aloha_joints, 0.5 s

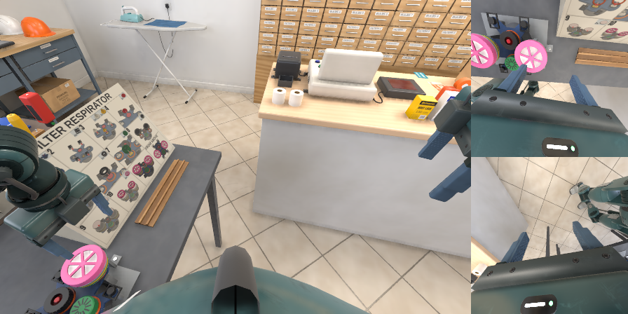R joints 83 77 -59 124 -77 111 -17, 334 -328 316, 0 1 -100, -91 41 0, 88. L joints 33 76 -35 137 -99 97 -57, 298 297 177, 0 0 -100, 93 -37 0, 86. Torso joints 498. Base. Head 0 45. Camera 110 0 569, 71 0 -70, 0 -100 0
[0.573, 1.333, -0.617, 2.396, -1.729, 1.697, -0.997, 0.78, 1.456, 1.344, -1.036, 2.164, -1.339, 1.931, -0.291, 0.80, 0.498, 0.000, 0.000, 0.000, 0.000, 0.780]

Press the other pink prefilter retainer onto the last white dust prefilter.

[1.041, 1.037, -0.908, 2.140, -1.693, 1.877, -0.951, 0.78, 1.454, 1.345, -1.036, 2.166, -1.340, 1.928, -0.291, 0.80, 0.499, 0.000, 0.000, 0.000, 0.000, 0.780]
